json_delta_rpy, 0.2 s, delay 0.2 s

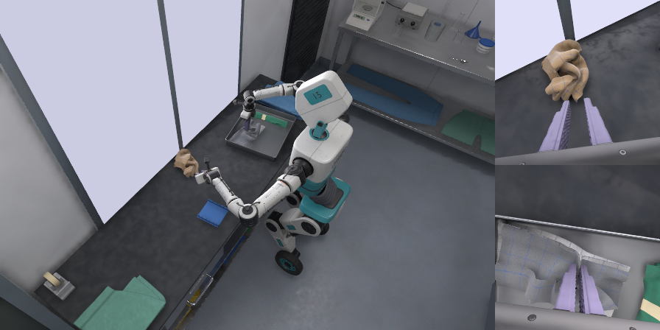R 572 -109 36, 0 0 -100, 21 -98 0, 7. L 552 375 61, 64 -28 -71, -40 -92 0, 25. Base. Camera -290 1231 1639, 33 -53 -78, -81 -58 6

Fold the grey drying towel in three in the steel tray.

{"right": {"grip": 0.02}}
